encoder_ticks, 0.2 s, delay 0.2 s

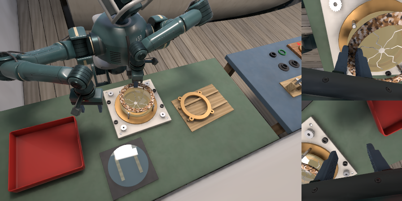R joints 124 56 -99 110 -65 102 74, 390 -246 996, -1 0 -100, -33 -94 0, 60. L joints 140 11 -109 114 -45 68 159, 292 -14 957, 0 -1 -100, 96 -27 1, 15. Torso joints 258. Base. Camera 785 -230 1652, -45 30 -84, 39 91 11
3462,2685,918,3302,1306,3206,2895,60,3641,2171,805,3344,1536,2817,3859,15,258,0,0,2048

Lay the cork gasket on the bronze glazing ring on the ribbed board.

3515,2692,865,3325,1332,3187,3435,60,3654,2225,806,3345,1545,2860,3823,10,258,0,0,2048
